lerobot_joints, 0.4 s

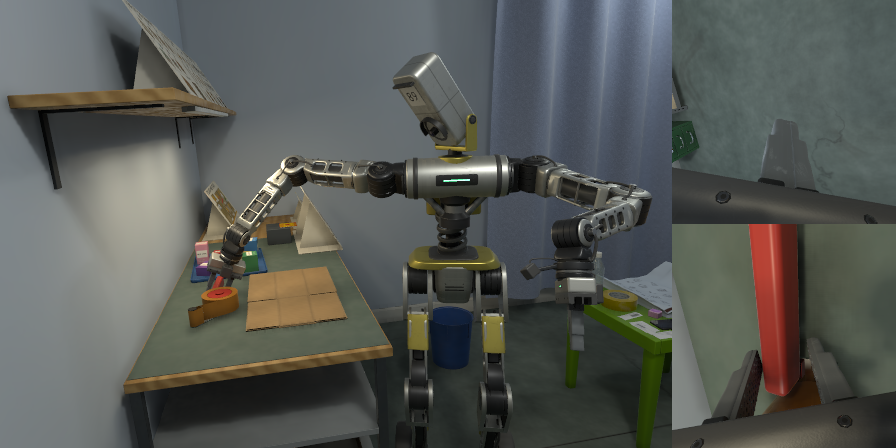R joints 54 105 -98 78 78 -37 143, 186 -758 29, 5 -45 -89, -43 80 -43, 42. L joints 79 34 -83 78 65 -71 -48, 610 185 116, 41 -3 -91, -91 6 -41, 0. Torso joints 406. Base. Camera 1436 -91 556, -95 -20 -23, -19 98 -6
{"right_j1.pos": 54.3, "right_j2.pos": 105.1, "right_j3.pos": -98.2, "right_j4.pos": 77.9, "right_j5.pos": 78.1, "right_j6.pos": -37.4, "right_j7.pos": 142.9, "right_grip.pos": 39, "left_j1.pos": 79.3, "left_j2.pos": 34.4, "left_j3.pos": -82.7, "left_j4.pos": 78.4, "left_j5.pos": 65.2, "left_j6.pos": -71.2, "left_j7.pos": -47.7, "left_grip.pos": 0, "t1.pos": 405.9, "forward.pos": 0.0, "left.pos": 0.0, "turn_left.pos": 0.0}

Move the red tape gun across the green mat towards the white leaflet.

{"right_j1.pos": 54.9, "right_j2.pos": 95.6, "right_j3.pos": -93.4, "right_j4.pos": 62.1, "right_j5.pos": 88.7, "right_j6.pos": -57.8, "right_j7.pos": 131.8, "right_grip.pos": 38, "left_j1.pos": 79.3, "left_j2.pos": 34.4, "left_j3.pos": -82.7, "left_j4.pos": 78.4, "left_j5.pos": 65.2, "left_j6.pos": -71.2, "left_j7.pos": -47.7, "left_grip.pos": 0, "t1.pos": 405.9, "forward.pos": -0.1, "left.pos": 0.0, "turn_left.pos": 0.0}
